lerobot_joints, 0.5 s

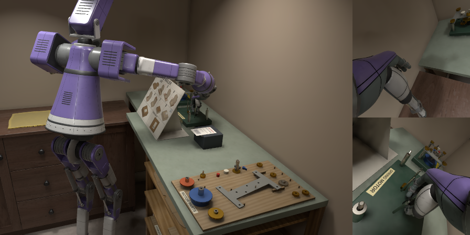R joints 82 76 -94 69 136 -46 -76, 450 -466 61, 3 1 -100, 73 68 3, 19, tips 14 30 124, 24 64 125, 6 64 125, -10 40 65. L joints 69 43 -41 117 44 -99 48, 496 175 245, 0 0 -100, -100 0 0, 96, tips 15 12 123, 21 -106 124, 4 -106 125, -13 -107 122. Torso joints 513. Base. Camera -1165 -875 725, 87 29 -39, 33 -94 4
{"right_j1.pos": 81.7, "right_j2.pos": 75.7, "right_j3.pos": -94.2, "right_j4.pos": 68.9, "right_j5.pos": 136.3, "right_j6.pos": -45.5, "right_j7.pos": -75.7, "right_grip.pos": 20, "right_thumb_x.pos": 14.5, "right_thumb_y.pos": 29.7, "right_thumb_z.pos": 124.1, "right_index_x.pos": 23.7, "right_index_y.pos": 64.0, "right_index_z.pos": 125.3, "right_middle_x.pos": 6.0, "right_middle_y.pos": 64.0, "right_middle_z.pos": 125.1, "right_ring_x.pos": -9.7, "right_ring_y.pos": 40.1, "right_ring_z.pos": 65.5, "left_j1.pos": 68.7, "left_j2.pos": 42.6, "left_j3.pos": -40.7, "left_j4.pos": 116.7, "left_j5.pos": 44.3, "left_j6.pos": -98.6, "left_j7.pos": 47.8, "left_grip.pos": 100, "left_thumb_x.pos": 15.0, "left_thumb_y.pos": 12.0, "left_thumb_z.pos": 123.1, "left_index_x.pos": 21.1, "left_index_y.pos": -105.7, "left_index_z.pos": 124.2, "left_middle_x.pos": 4.0, "left_middle_y.pos": -106.2, "left_middle_z.pos": 125.3, "left_ring_x.pos": -12.6, "left_ring_y.pos": -106.9, "left_ring_z.pos": 121.5, "t1.pos": 513.1, "forward.pos": 0.0, "left.pos": 0.0, "turn_left.pos": 0.0}

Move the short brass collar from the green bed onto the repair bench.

{"right_j1.pos": 88.3, "right_j2.pos": 84.0, "right_j3.pos": -89.8, "right_j4.pos": 75.1, "right_j5.pos": 130.5, "right_j6.pos": -57.8, "right_j7.pos": -73.3, "right_grip.pos": 20, "right_thumb_x.pos": 14.6, "right_thumb_y.pos": 30.0, "right_thumb_z.pos": 124.1, "right_index_x.pos": 23.7, "right_index_y.pos": 63.4, "right_index_z.pos": 125.5, "right_middle_x.pos": 6.0, "right_middle_y.pos": 63.4, "right_middle_z.pos": 125.3, "right_ring_x.pos": -9.7, "right_ring_y.pos": 40.2, "right_ring_z.pos": 65.8, "left_j1.pos": 68.8, "left_j2.pos": 42.5, "left_j3.pos": -40.8, "left_j4.pos": 116.7, "left_j5.pos": 44.3, "left_j6.pos": -98.7, "left_j7.pos": 47.9, "left_grip.pos": 100, "left_thumb_x.pos": 15.0, "left_thumb_y.pos": 12.0, "left_thumb_z.pos": 123.1, "left_index_x.pos": 21.1, "left_index_y.pos": -105.7, "left_index_z.pos": 124.2, "left_middle_x.pos": 4.0, "left_middle_y.pos": -106.2, "left_middle_z.pos": 125.3, "left_ring_x.pos": -12.6, "left_ring_y.pos": -106.9, "left_ring_z.pos": 121.5, "t1.pos": 513.1, "forward.pos": 0.1, "left.pos": -0.1, "turn_left.pos": 0.0}
